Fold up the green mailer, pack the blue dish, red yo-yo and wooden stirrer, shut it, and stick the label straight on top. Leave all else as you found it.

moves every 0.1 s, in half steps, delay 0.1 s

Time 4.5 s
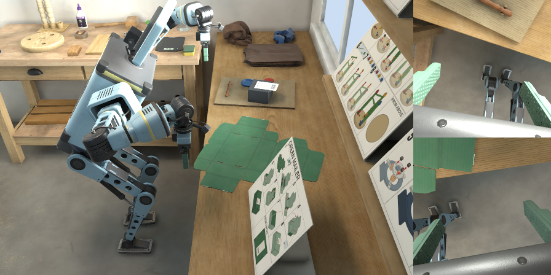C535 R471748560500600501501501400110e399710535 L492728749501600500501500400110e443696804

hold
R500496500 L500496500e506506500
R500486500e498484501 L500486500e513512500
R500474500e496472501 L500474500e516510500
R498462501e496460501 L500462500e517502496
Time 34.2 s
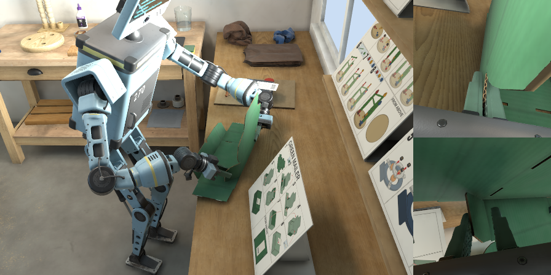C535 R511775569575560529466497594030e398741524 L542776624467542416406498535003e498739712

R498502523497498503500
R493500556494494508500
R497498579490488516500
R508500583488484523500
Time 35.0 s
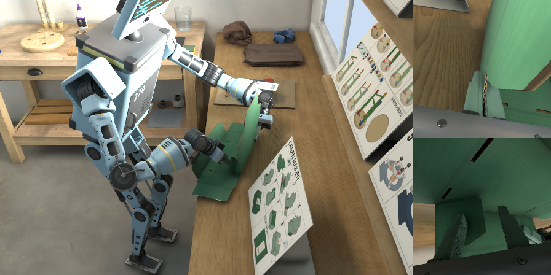C535 R513774589559574531453500588044e417744532 L542776624467542416406498535003e498739712

R516474507500492503500
R484432493500494500532
R446426486502488496500
R410458487506476495500
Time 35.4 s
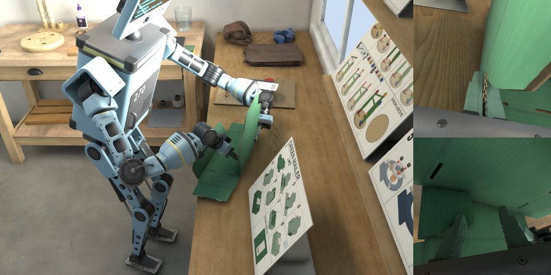C535 R517768592552577535445499583050e423740532 L542776624467542416406498535003e498739712

R393486489508466494500
R387496488508462494500
R386500489510460494500
R386500489510460494500e400444451
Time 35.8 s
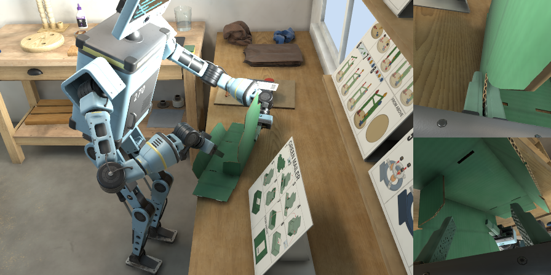C535 R498762589548574548430499572076e405735520 L542776624467542416406498535003e498739713

R385500488509460492500
R383500489509460492500
R400518488509468495500
R429548484506478498500
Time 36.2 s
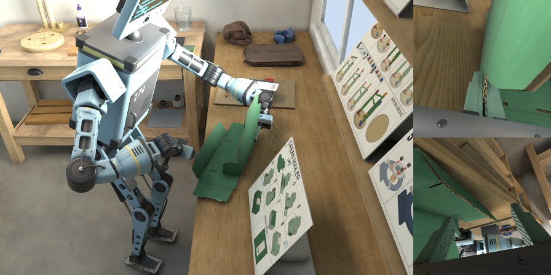C535 R473762586535568565412499548076e384721510 L542776624467542416406498535003e498739712

R457574484503488500500
R479588484
R510570481500498500500
R547534475
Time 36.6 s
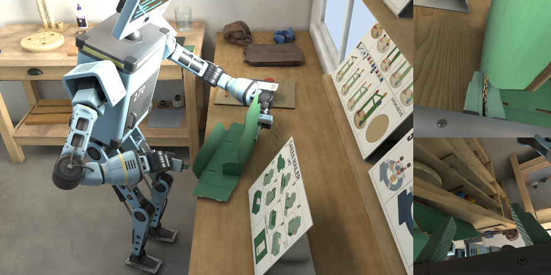C535 R458776583526564572406499535076e376720511 L542776624467542416406498535003e498739712

R573508475
R578498478
R577492492
R574486513500502500500
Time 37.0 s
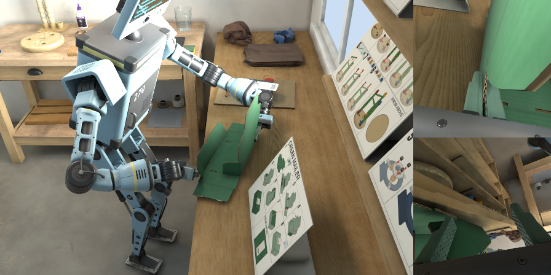C535 R472780578526564572406499534076e386728514 L543776624468542415406498535003e498739713

R567482535
R555484553
R542490562
R529498565
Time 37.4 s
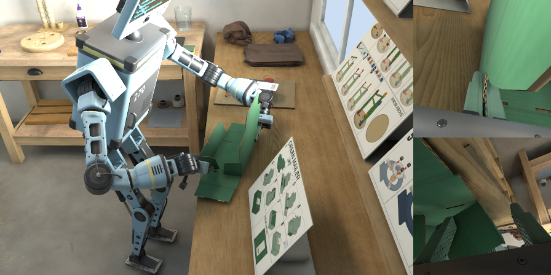C535 R486776585526564572406499534076e399735519 L543776624468542415406498535003e498739713

R517500548
R507500520
R501500504
R500502500
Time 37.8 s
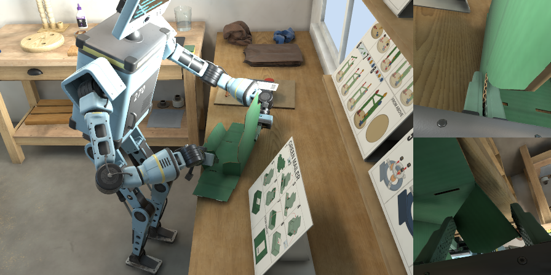C535 R490776594526564572406500535076e405738522 L543776624467542416406498535003e498739712

hold
hold
R500500500500500500460
R500500500500500500460
R503500500500500500460
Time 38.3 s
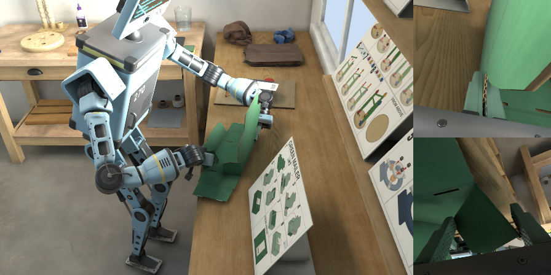C535 R490776595526564572406500535076e405738522 L543776624467542416406498535003e498739712

R503502500500500500460
R502502499500500500460
R500502500500498500490
R500500500500498500491
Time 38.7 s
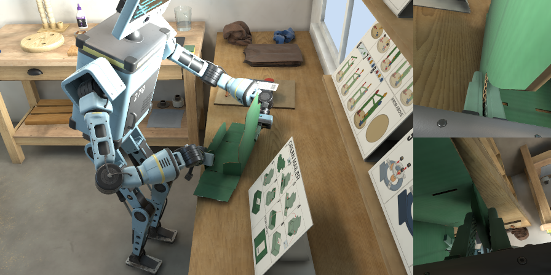C535 R490776594527564572406500535012e405738522 L543776624468542415406498535003e498739713

R503500500501500502491
R503500500501500502490
R500500500500500500495
R500500500500500500494
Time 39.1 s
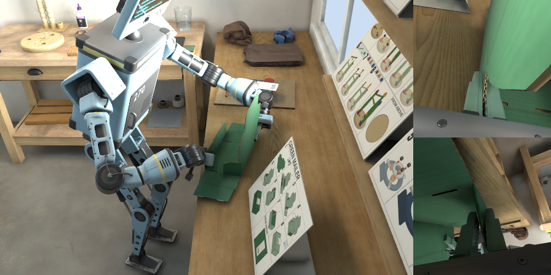C535 R490776595526564572406500534012e405738523 L543776624468542415406498535003e498739713

R500500500500500500494
hold
hold
R500498500501498502540
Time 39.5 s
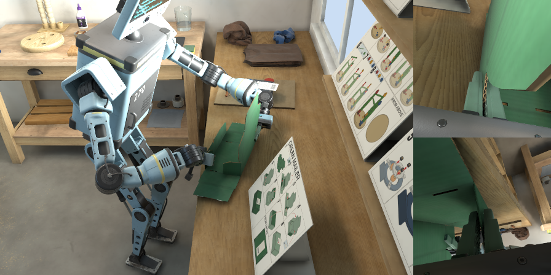C535 R490776595527564572406500535007e405738523 L543776624468542415406498535003e498739713

R499492498501498502540
R497486497500500500529
R497484497
R496476495
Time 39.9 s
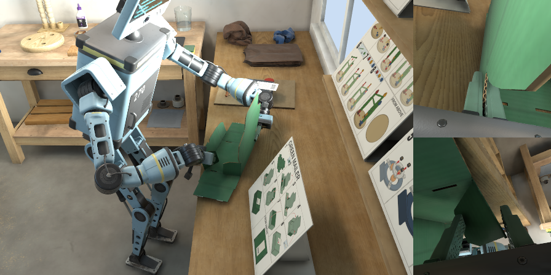C535 R489774594527564572406500535051e405738522 L543776624468542415406498535003e498739713

R490452479500498500500
R484434463497494497460
R487450445491482484460
R494476434485468470460
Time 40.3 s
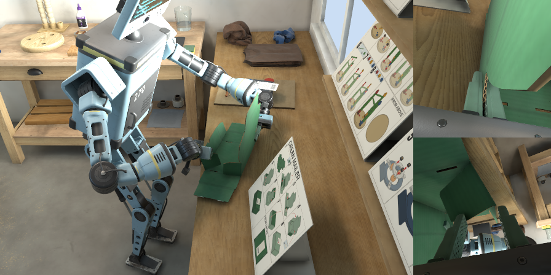C535 R487763588526565572405504531036e403732518 L543776624468542415406498535003e498739713

R498498433483462465471
R501508436483462462500
R501510436483462462500
R501510436482462463500
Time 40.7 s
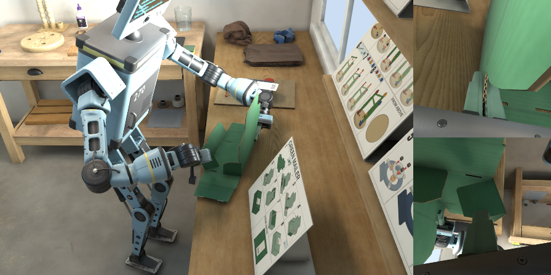C535 R487763573525566571405532502000e399728514 L543776624468542415406498535003e498739713

R502512438482462463500
R501512439482462463500 L498504501497500500500
R501514436480462462500 L501488504487500503500
R501518433480462462500 L502474509480502507500e498502504
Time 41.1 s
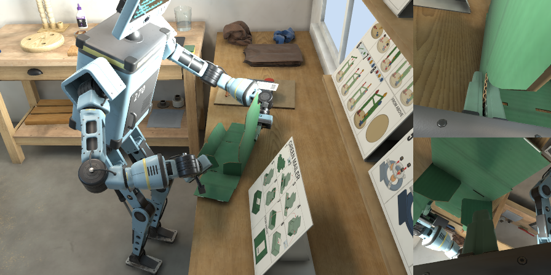C535 R487765561524568569419553475000e397726513 L543776624468542415406498534003e498739713

R497530429483462462500 L502478506484502506500
R493546424487466466500
R487568429495480478500
R485580445501492489500 L499500498
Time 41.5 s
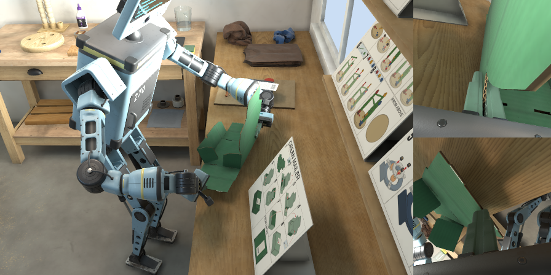C535 R486773543525569568450569448000e396727513 L543772625466533412406498535003e498739713

R489552472
R496516493502500499500
hold
hold
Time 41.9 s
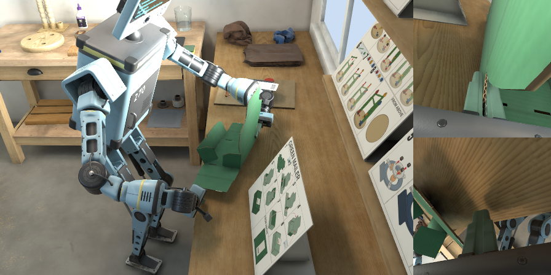C535 R484782538526567570453572448000e396730515 L543772625466533412407498535003e498739713

hold
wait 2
L497502500
hold
hold
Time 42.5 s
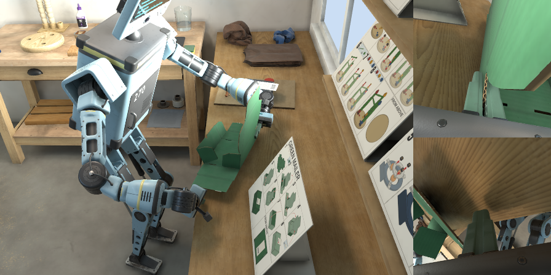C535 R484783538526567570453572448000e396730515 L543773625466533412407498536003e497739713

R502500506
R514500532e507500502
R523494561499498498540
R525464566498494494540
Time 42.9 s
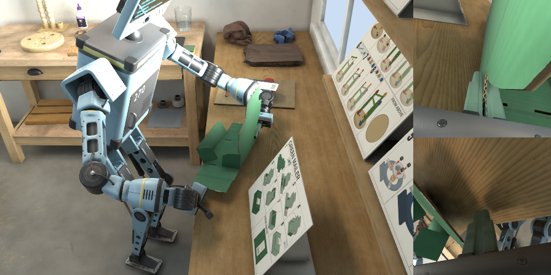C535 R486782543526567570453572448000e396730515 L543773625466533412407498535003e497739713

R519434560495492491540 L500504500500500500500
R512428563498502494540 L495514491507500496500
R499446569501518504540 L490524482513500494500
R489462573505536515540 L493518485507500496500
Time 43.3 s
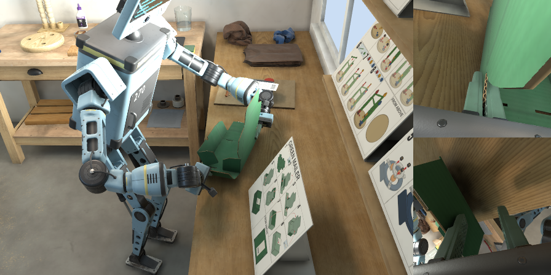C535 R489769556529568568456572447050e397728514 L543776625467540415406498535003e498738714

R482474568510546521538 L498510494
R480488559524546519500
R483496551537542513500
R485502547542540509500
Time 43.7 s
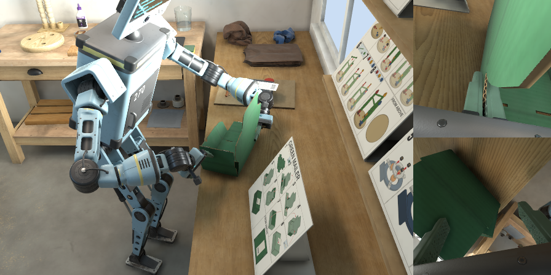C535 R485764570541564565433569474096e389726512 L543776624467542416407498535003e498738713

R486504549542538506500
R488504547541540505500
R491506547538540504504
R501506547530538498500e469536529
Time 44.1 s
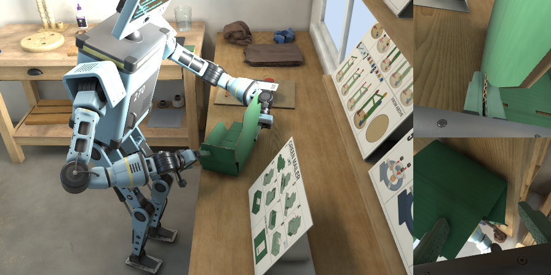C535 R482765581559546566428567519096e379728515 L543776624467542416406498535003e498738713

R513504546523536491500e464574562
R530500532515528487485e475586576
R558496506505514485500e521554543
R570494498490496495483
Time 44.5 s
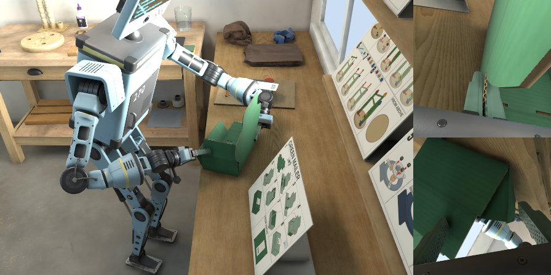C535 R485765589575532557439565544096e373742526 L543776624467542415406498535003e498738713

R554498511477480517500
R532508525467478536494
R518514527462488545500
R511518525462496548494
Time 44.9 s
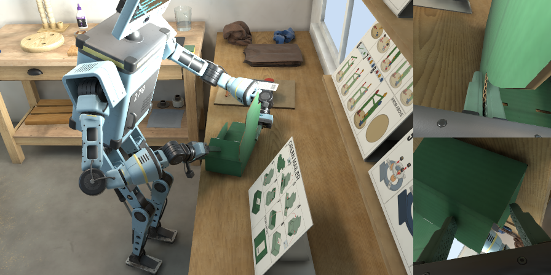C535 R496765591563553557426562525073e389745527 L543776625469542415406498534003e498738713

R508522519463502550500
R505524512463504552494
R498528507463502552500
R496528501462498551497
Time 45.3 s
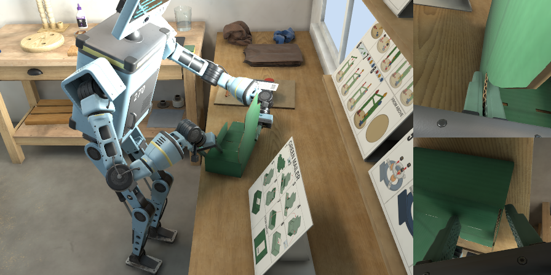C535 R497769594538585536407536512062e412745531 L543776625469544416406499534003e498738714

R491530489460496552500
R486526478461488544509
R481524472465472530500e555456500
R480518467473456518520e536446477
